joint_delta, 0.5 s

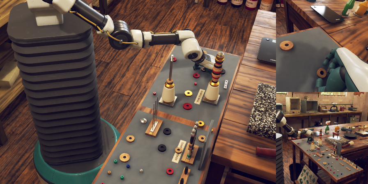R joints 41 0 46 19 -49 1, 659 -173 866, 1 33 -95, 100 -4 0, 21, tips 17 21 107, 17 72 108, 7 43 74, -10 40 66, -21 39 59. Torso joints 451. Base. Camera 100 -1384 1895, 14 72 -67, 98 -18 1

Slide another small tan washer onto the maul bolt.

R511500460508528488492t500506500i500494500m500500500r500500500l499500500 B500500500
